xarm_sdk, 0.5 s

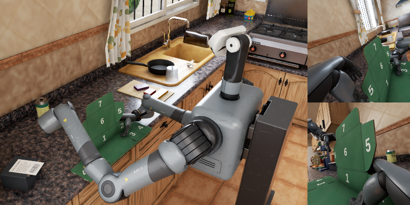R 612 -114 927, -12 84 -52, 81 38 44, 51, tips 18 15 121, 27 83 125, 6 83 125, -16 83 121. L 649 117 1075, -8 -44 -89, -67 68 -28, 45, tips 17 -18 124, 26 -79 125, 6 -79 124, -15 -76 121. Base. Camera -200 928 1866, 43 -75 -50, -85 -52 4
right.set_servo_cartesian([611.9, -114.0, 927.1, 140.2, -47.0, 146.6])
right.set_gripper_position(455)
right.move_thumb(17.6, 15.2, 120.5)
right.move_index(26.9, 83.1, 124.9)
right.move_middle(5.6, 83.2, 124.6)
right.move_ring(-15.8, 83.3, 120.8)
left.set_servo_cartesian([649.4, 116.9, 1074.7, -162.5, -20.6, -141.7])
left.set_gripper_position(397)
left.move_thumb(17.0, -17.6, 123.7)
left.move_index(26.5, -78.9, 124.8)
left.move_middle(5.6, -79.0, 124.4)
left.move_ring(-15.2, -76.3, 121.1)
base.move(0.0, 0.0, 0.0)

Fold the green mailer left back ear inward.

right.set_servo_cartesian([608.5, -112.1, 911.4, 140.0, -46.8, 146.9])
right.set_gripper_position(586)
right.move_thumb(3.9, -1.1, 118.9)
right.move_index(26.9, 80.1, 124.3)
right.move_middle(5.6, 83.0, 124.6)
right.move_ring(-15.5, 83.5, 120.8)
left.set_servo_cartesian([679.1, 94.5, 985.4, -158.5, -22.4, -150.4])
left.set_gripper_position(304)
left.move_thumb(16.9, -25.7, 122.8)
left.move_index(26.1, -71.9, 124.3)
left.move_middle(5.6, -72.9, 124.5)
left.move_ring(-15.2, -71.0, 121.1)
base.move(-0.1, 0.0, 0.0)
